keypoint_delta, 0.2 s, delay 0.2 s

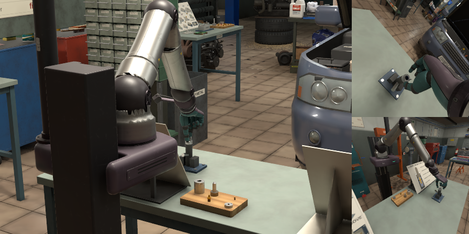R 37 655 2051, 4 100 4, 26 -5 96, 19, tips 15 23 124, 15 70 126, 6 43 74, -10 40 66, -21 39 59. Base. Camera 1619, 0 27 96, 100 2 0

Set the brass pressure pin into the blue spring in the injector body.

R509465469499501490502500508t500494500i500506500m500500500r500500500l500500500
